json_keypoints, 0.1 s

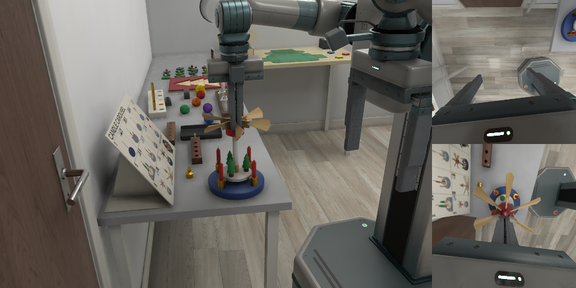R 540 62 194, -1 -2 -100, -99 13 1, 3. L 414 441 260, 0 0 -100, 0 -100 0, 128. Base. Camera 766 892 541, -18 -89 -42, -97 22 -4
{"right": {"points": [540.9, 64.8, 313.6, 551.2, 60.3, 193.6, 528.5, 63.2, 193.7]}, "left": {"points": [414.0, 441.6, 379.5, 413.8, 367.4, 259.6, 413.7, 515.4, 259.4]}, "base": [0.0, 0.0, 0.000]}

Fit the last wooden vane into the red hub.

{"right": {"points": [541.9, 63.9, 315.1, 559.6, 59.1, 195.0, 522.3, 64.4, 195.2]}, "left": {"points": [414.6, 441.6, 379.8, 414.4, 367.5, 259.8, 414.4, 515.5, 259.8]}, "base": [0.3, 0.1, 0.000]}
